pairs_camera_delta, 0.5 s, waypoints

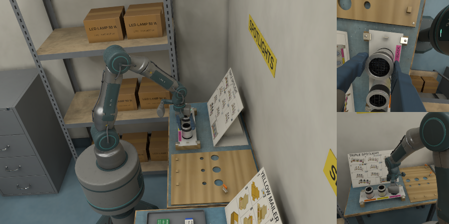R 74 86 1696, 10 80 59, -98 -4 21, 59. Base. Camera 1183, -10 -80 -60

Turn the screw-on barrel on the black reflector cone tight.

position x=+21 y=-15 z=+17 rotation rx=+6.4 ry=+51.0 rz=+37.8 grip=-5 | base forward=+0 left=+0 turn_left=+0.0
